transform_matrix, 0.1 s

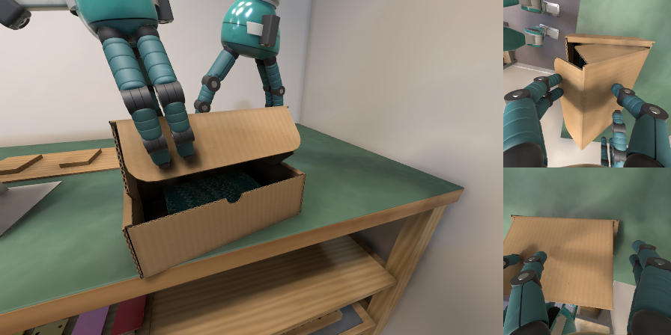R 510 -127 1001, 10 13 -99, 27 -96 -10, 126, tips 0 -71 147, 12 73 146, -12 73 147. L 424 -11 1001, 2 -15 -99, 98 18 0, 72, tips 0 45 145, 12 -44 147, -12 -44 147. Base. Head -20 25. Camera 194 -32 1060, 85 -31 -42, -34 -94 0
right matrix: 0.959 0.267 0.097 0.510 0.253 -0.958 0.134 -0.127 0.129 -0.104 -0.986 1.001; gripper: 0.126; thumb: 0.000 -0.071 0.147; index: 0.012 0.073 0.146; middle: -0.012 0.073 0.147
left matrix: -0.176 0.984 0.024 0.424 0.973 0.178 -0.145 -0.011 -0.147 -0.002 -0.989 1.001; gripper: 0.072; thumb: 0.000 0.045 0.145; index: 0.012 -0.044 0.147; middle: -0.012 -0.044 0.147
base: 0.000 0.000 0.000
head: -0.344 0.437

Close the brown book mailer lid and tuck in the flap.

right matrix: 0.958 0.269 0.099 0.539 0.255 -0.958 0.133 -0.093 0.130 -0.102 -0.986 0.998; thumb: 0.000 -0.073 0.146
left matrix: -0.174 0.984 0.030 0.425 0.974 0.176 -0.144 -0.010 -0.147 0.004 -0.989 0.999; gripper: 0.075; thumb: 0.000 0.046 0.145; index: 0.012 -0.046 0.147; middle: -0.012 -0.046 0.147
